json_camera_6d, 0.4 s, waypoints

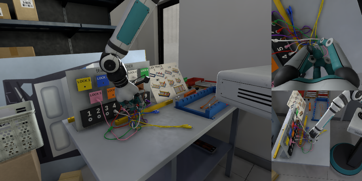R -2 85 639, 35 75 55, -61 63 -48, 25, tips 0 16 121, 15 -5 147, -15 -21 75, 12 -15 97, -16 -5 147. Base. Camera 386, -7 -96 -27
{"arm": {"position": [-0.002, 0.085, 0.639], "rotation": [0.714, 0.168, -0.680, -0.606, 0.634, -0.480], "gripper": 0.025, "thumb": [0.000, 0.016, 0.121], "index": [0.015, -0.005, 0.147], "middle": [-0.015, -0.021, 0.075], "ring": [0.012, -0.015, 0.097], "little": [-0.016, -0.005, 0.147]}, "base": [0.000, 0.000, 0.000]}

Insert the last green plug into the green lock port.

{"arm": {"position": [-0.125, 0.124, 0.614], "rotation": [0.911, 0.035, -0.411, -0.244, 0.849, -0.469], "gripper": 0.032, "thumb": [0.000, 0.027, 0.103], "index": [0.015, -0.005, 0.147], "middle": [-0.013, -0.018, 0.090], "ring": [0.012, -0.017, 0.093], "little": [-0.016, -0.005, 0.147]}, "base": [0.000, 0.000, 0.000]}
